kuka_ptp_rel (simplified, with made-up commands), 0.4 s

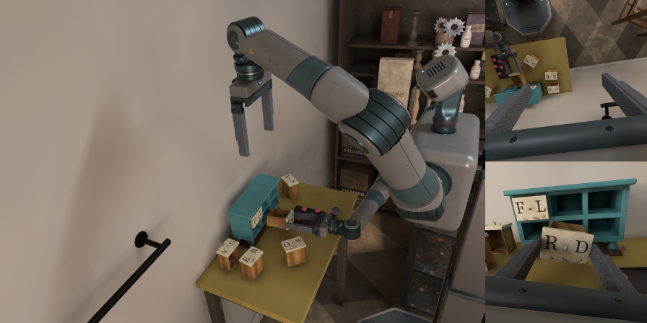R joints 21 20 -80 103 -64 -72 -74, 565 -5 90, 99 11 -5, 9 -97 -23, 87. L joints -11 143 34 80 141 -108 20, 467 398 742, 0 0 -100, 0 100 0, 128. Torso joints 871. Base. Camera 54 1116 1199, 46 -71 -53, -87 -48 -11

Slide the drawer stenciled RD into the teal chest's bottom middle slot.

R: PTP_REL {A1 0.67, A2 -2.29, A3 0.20, A4 -3.33, A5 -0.38, A6 -2.17, A7 -5.94}
R: GRIP(77.1)
L: PTP_REL {A1 0.04, A2 0.05, A3 0.02, A4 0.05, A5 0.05, A6 0.01, A7 0.07}
